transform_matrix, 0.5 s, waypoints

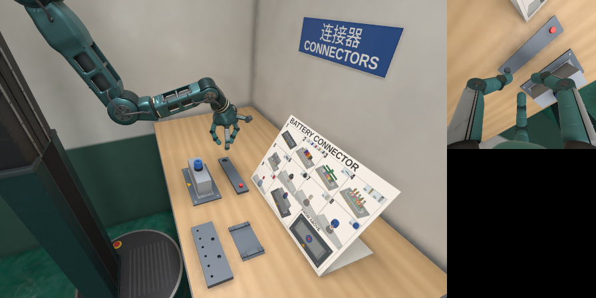R 523 -16 944, 0 0 -100, -94 -33 0, 38, tips 0 -27 153, 24 14 152, -24 14 153. Base. Camera 287 -736 1432, 25 79 -56, 95 -31 -2
matrix: 0.332 -0.943 0.000 0.523 -0.943 -0.332 -0.004 -0.016 0.004 0.001 -1.000 0.944; gripper: 0.038; thumb: 0.000 -0.027 0.153; index: 0.024 0.014 0.152; middle: -0.024 0.014 0.153
base: 0.000 0.000 0.000

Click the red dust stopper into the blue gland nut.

matrix: 0.300 -0.954 -0.001 0.538 -0.954 -0.300 -0.002 -0.112 0.002 0.001 -1.000 0.903; gripper: 0.010; thumb: 0.000 -0.011 0.149; index: 0.008 0.005 0.147; middle: -0.006 0.004 0.147
